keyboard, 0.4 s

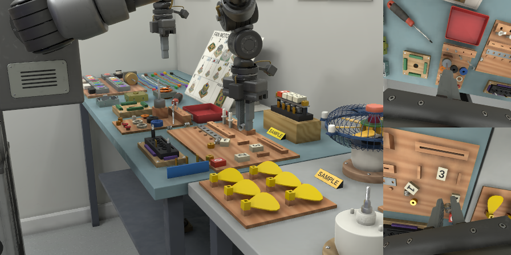R 127 331 1138, 1 100 1, 70 0 -72, 16. L -97 200 1569, 0 100 0, 37 0 -93, 0. Base. Camera 1274, -1 28 96, 100 3 0

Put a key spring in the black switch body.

R> a16 r37 w12 i6 e19 j4 x16 L> d9 r11 s23 k4 l2 z24
